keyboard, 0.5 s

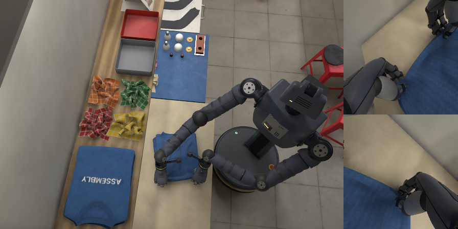R -20 1764 328, 3 100 7, -1 7 -100, 4, tips 18 41 122, 20 60 125, 4 60 124, -12 57 122, -27 57 109. L 163 1763 345, -10 99 10, 29 -6 96, 2, tips 17 -43 122, 21 -61 126, 4 -59 125, -12 -55 122, -28 -56 109. Base. Camera 1784, 1 92 39, 100 -1 0

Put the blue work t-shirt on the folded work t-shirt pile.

R> r20 x4 thumb 0 1 0 middle 0 -1 0 L> d1 r19 x2
